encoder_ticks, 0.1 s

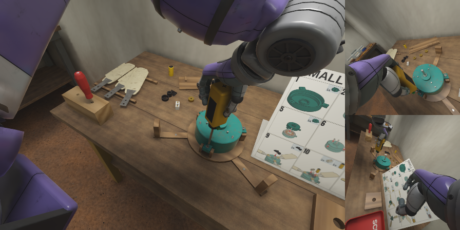R joints 102 75 -43 99 108 -88 -26, 463 -332 322, 0 0 -100, 61 79 0, 16, tips 17 25 106, 17 69 108, 6 44 74, -10 40 66. L joints 148 24 -113 118 88 -98 142, 457 100 227, 0 -2 -100, -57 -82 1, 36, tips 15 -20 125, 20 -71 126, 4 -71 126, -12 -67 122. Torso joints 410. Base. Head 32 47. Camera 161 43 490, 58 36 -73, 53 -85 0
3205,2901,1558,3169,3278,1042,1756,16,17,25,106,17,69,108,6,44,74,-10,40,66,3732,2325,766,3390,3048,930,3668,36,15,-20,125,20,-71,126,4,-71,126,-12,-67,122,410,0,0,2048,2415,2582

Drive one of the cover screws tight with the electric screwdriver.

3204,2901,1558,3169,3279,1042,1756,16,17,25,106,17,69,108,6,43,74,-10,40,66,3733,2327,767,3391,3049,929,3664,21,16,-45,118,20,-56,122,4,-63,123,-11,-65,121,410,0,0,2048,2415,2582
